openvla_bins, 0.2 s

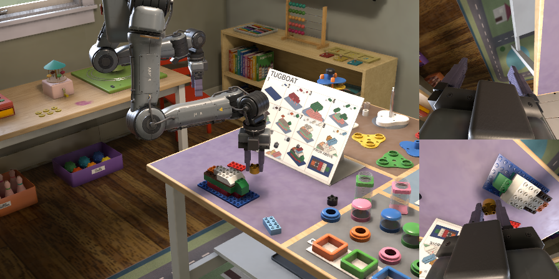R 140 84 1772, 4 90 44, -99 -4 16, 30. L -51 -204 2292, 3 90 43, 17 42 -89, 94. Base. Camera 952, -3 -90 -44

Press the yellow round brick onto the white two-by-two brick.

95 120 140 128 169 147 1 128 128 128 128 128 128 255 128 128 128
